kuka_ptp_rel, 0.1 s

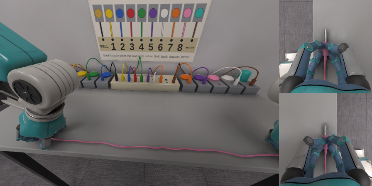R joints 84 56 -126 128 63 -80 -33, 276 -384 18, -4 -57 -82, -66 63 -41, 6, tips 0 -5 120, 7 0 121, 0 15 120, -15 0 121. L joints 83 39 -114 117 70 -87 -38, 326 277 17, 4 56 -83, 75 53 40, 12, tips 0 9 123, 11 0 123, 0 -16 122, -17 0 121. Torso joints 429. Base. Head 0 35. Camera 164 1 278, 82 0 -57, 0 -100 0

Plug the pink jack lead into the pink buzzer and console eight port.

R: PTP_REL {A1 0.81, A2 0.49, A3 0.19, A4 0.99, A5 0.56, A6 -0.49, A7 0.05}
R: GRIP(0.0)
R: SET_middle({middle_x 0.0, middle_y -1.0, middle_z -2.3})
R: SET_ring({ring_x 1.1, ring_y 0.0, ring_z -1.3})
L: PTP_REL {A1 0.64, A2 0.41, A3 0.38, A4 0.93, A5 0.57, A6 -0.45, A7 0.21}
L: GRIP(0.0)
